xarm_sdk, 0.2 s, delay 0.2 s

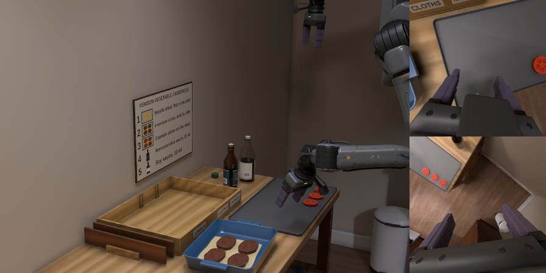R 446 -300 565, 6 2 -100, 71 -70 3, 94. L 330 294 93, 43 -21 -88, -45 -89 -1, 70. Base. Camera -175 1927 790, 43 -86 -27, -89 -45 0
right.set_servo_cartesian([445.8, -300.4, 564.7, 178.5, -3.4, 45.5])
right.set_gripper_position(850)
left.set_servo_cartesian([330.5, 294.1, 92.7, -179.6, -28.6, -27.0])
left.set_gripper_position(634)
base.move(0.0, 0.0, 0.0)

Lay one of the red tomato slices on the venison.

right.set_servo_cartesian([445.9, -300.1, 564.6, 178.5, -3.5, 45.5])
left.set_servo_cartesian([310.5, 197.7, 88.3, -179.9, -28.3, -39.1])
base.move(0.1, 0.0, 0.0)
